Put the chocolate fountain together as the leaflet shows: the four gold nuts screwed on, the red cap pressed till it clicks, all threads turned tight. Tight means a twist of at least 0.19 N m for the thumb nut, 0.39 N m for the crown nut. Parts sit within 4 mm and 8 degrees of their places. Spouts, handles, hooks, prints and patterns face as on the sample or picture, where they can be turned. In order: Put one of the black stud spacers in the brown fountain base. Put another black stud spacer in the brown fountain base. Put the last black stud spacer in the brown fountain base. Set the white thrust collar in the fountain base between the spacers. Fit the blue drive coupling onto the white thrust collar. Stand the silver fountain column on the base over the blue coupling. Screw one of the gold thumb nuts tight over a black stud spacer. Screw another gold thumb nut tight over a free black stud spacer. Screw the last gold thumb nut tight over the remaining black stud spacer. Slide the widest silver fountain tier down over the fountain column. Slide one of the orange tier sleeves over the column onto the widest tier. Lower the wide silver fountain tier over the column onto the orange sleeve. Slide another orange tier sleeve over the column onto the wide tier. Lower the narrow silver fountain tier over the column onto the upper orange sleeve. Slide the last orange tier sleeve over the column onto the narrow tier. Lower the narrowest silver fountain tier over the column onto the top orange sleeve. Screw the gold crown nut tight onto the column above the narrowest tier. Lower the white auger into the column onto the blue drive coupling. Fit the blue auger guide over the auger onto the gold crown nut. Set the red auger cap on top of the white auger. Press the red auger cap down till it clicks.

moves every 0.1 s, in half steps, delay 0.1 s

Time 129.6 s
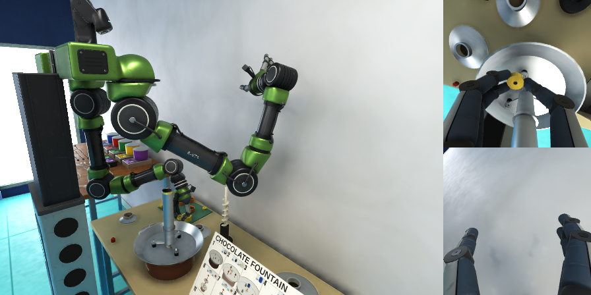C516 R530496497497471596563425479126t500425646i512574647m488574647e513579435 L452655493489599502582510444018t500518645i512482646m488482646e362622502

L491538475483460494500
L494532490491480496500
L497520497
hold
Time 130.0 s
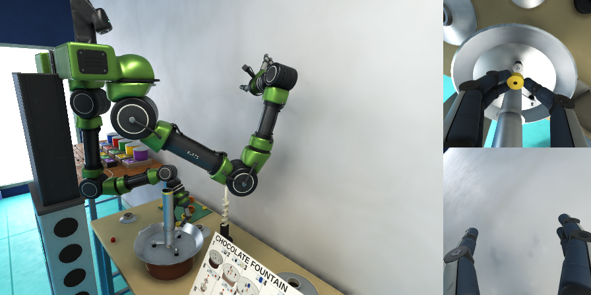C516 R530496497497471596563425479126t500425646i512574647m488574647e513579435 L452660489493599491593503464018t500518645i512482646m488482646e354621502

hold
hold
hold
L500508500
L502516500
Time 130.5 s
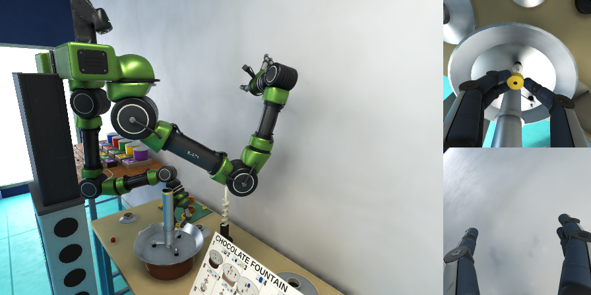C516 R530496497497471596563425479126t500425646i512574647m488574647e513579435 L452661489494599490593502464018t500518645i512482646m488482646e353621502

L502526500
L500528502
L498530501
L498528501
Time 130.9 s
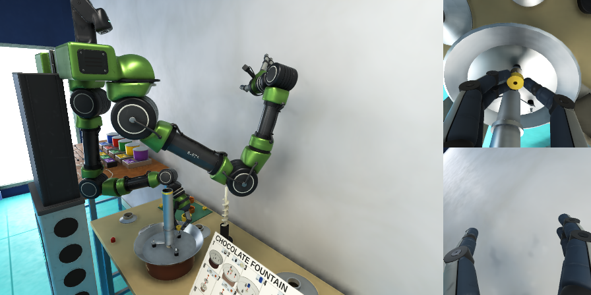C516 R530496497497471596563425479126t500425646i512574647m488574647e513579435 L452664489494599490593502464018t500518645i512482646m488482646e354621502

L496520499
hold
L498504500
hold
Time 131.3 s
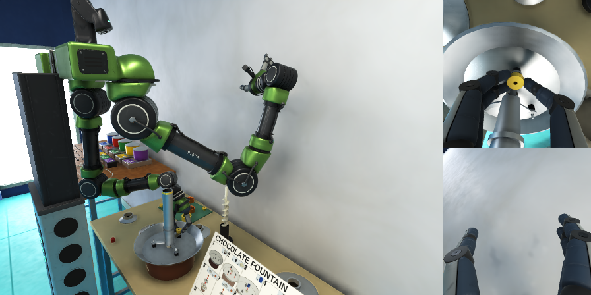C516 R530496497497471596563425479126t500425646i512574647m488574647e513579435 L452668489494599490593502464018t500518645i512482646m488482646e353621502

hold
L498500500500526500500t500490496i500509497m500509497
L499500498500554500500t500488495i500511496m500511497
L497500497500586500500t500487495
L497500497500606500500
L497500497500618500500
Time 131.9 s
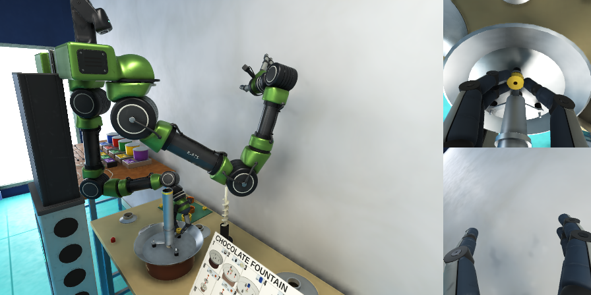C516 R530496497497471596563425479126t500425646i512574647m488574647e513579435 L452668489492599492584503445017t500517645i512482646m488483646e356622502

L497500497500622500500
L497500497500614500500
L497500497498600500500
L496500499498570500500
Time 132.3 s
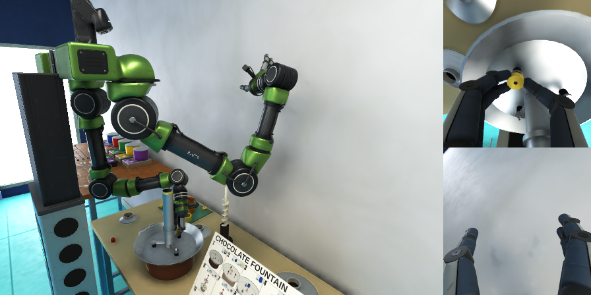C516 R530496497497471596563425479126t500425646i512574647m488574647e513579435 L452668488489599498542504409017t500517645i512482646m488483646e366622502

L498500500
hold
hold
hold
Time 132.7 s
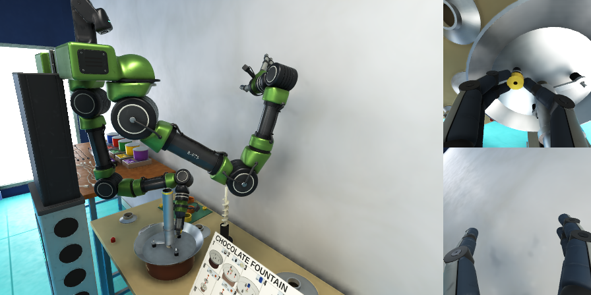C516 R530496497497471596563425479126t500425646i512574647m488574647e513579435 L452668488489599502506503400017t500517645i512482646m488483646e371621502

hold
L498500500500496500500t500491496i500508497m500508497
L498500500500486500500t500497499i500503499m500503499
L500498502498456501500t500501500i500499500m500499500
L499496504496422501500t500502500i500498500m500498500
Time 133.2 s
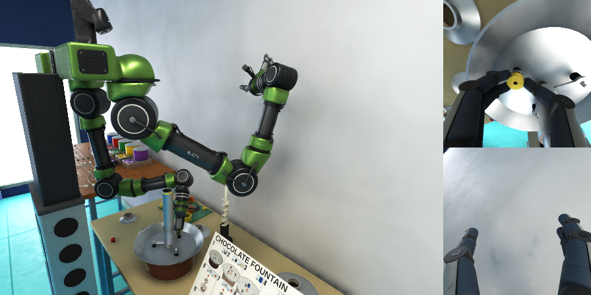C516 R530496497497471596563425479126t500425646i512574647m488574647e513579435 L452668488488599502507503400018t500518644i512482646m488482646e371621502

L499494504494394501500t500503500i500497500m500497500
L497494503494378501500t500504500i500496500m500496500
L497496503496374499500t500506500i500496500m500495500
L497498503497382497500
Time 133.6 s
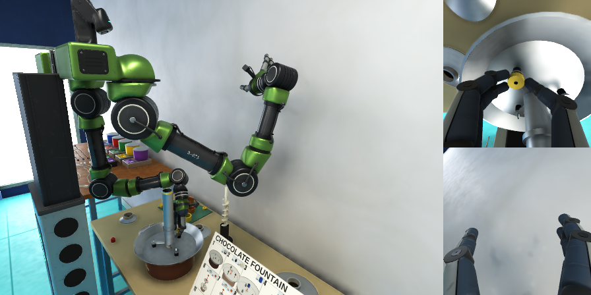C516 R530496497497471596563425479126t500425646i512574647m488574647e513579435 L452668489488599494552501415024t500521645i512479646m488479647e363622502

L491500504499414498500t500503501i500498501m500497500
L484502506
L479504501
L475504494
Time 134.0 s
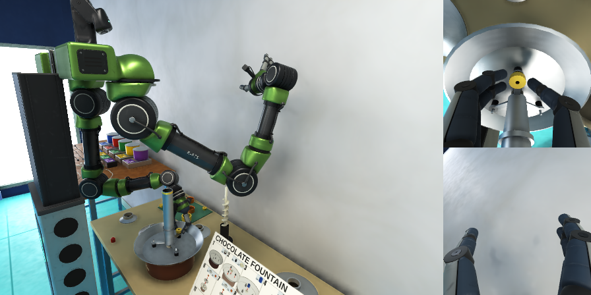C516 R530496497497471596563425479126t500425646i512574647m488574647e513579435 L451668489493599488588500452033t500526645i512475647m488475647e353621502

L472502489
L468500488
L466500494500500500500t500498499
L467500500
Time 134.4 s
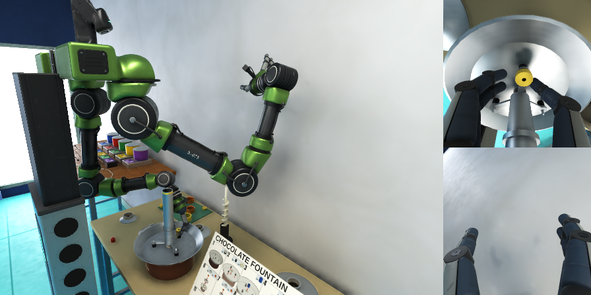C516 R530496497497471596563425479126t500425646i512574647m488574647e513579435 L448668488494599488589500455036t500528646i512475647m488475647e349621502

L469500509t500496499
L472500516t500494499
L478500524t500493499
L483500529t500491498
